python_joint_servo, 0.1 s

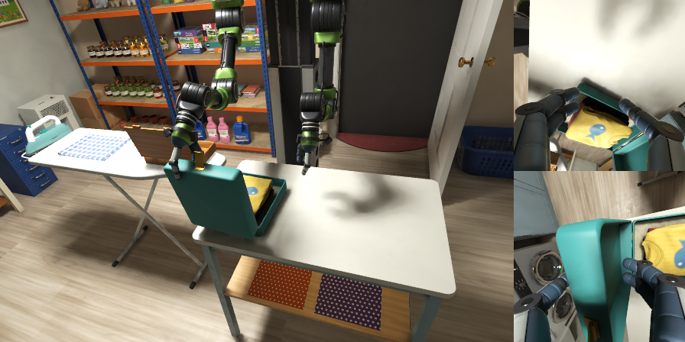R joints -16 50 67 -17 -63 -161, 823 -46 315, 28 0 -96, -96 4 -28, 67, tips 0 -43 146, 12 41 146, -12 41 147. L joints 5 3 121 -2 -87 -158, 512 233 172, 1 -21 -98, 92 39 -8, 57, tips 0 37 145, 12 -36 146, -12 -36 147. Torso joints 665. Base. Camera 1419 519 846, -72 -38 -58, -39 91 -12
right.servo_j([-0.283, 0.866, 1.167, -0.296, -1.092, -2.809])
right.gripper.move(0.067)
right.move_thumb(0.000, -0.043, 0.146)
right.move_index(0.012, 0.041, 0.146)
right.move_middle(-0.012, 0.041, 0.147)
left.servo_j([0.084, 0.057, 2.115, -0.042, -1.523, -2.753])
left.gripper.move(0.057)
left.move_thumb(0.000, 0.037, 0.145)
left.move_index(0.012, -0.036, 0.146)
left.move_middle(-0.012, -0.036, 0.147)
torso.move(0.665)
base.move(0.000, 0.000, 0.000)

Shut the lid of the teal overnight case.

right.servo_j([-0.292, 0.817, 1.287, -0.287, -1.181, -2.825])
right.gripper.move(0.066)
right.move_thumb(0.000, -0.042, 0.146)
left.gripper.move(0.056)
left.move_thumb(0.000, 0.038, 0.145)
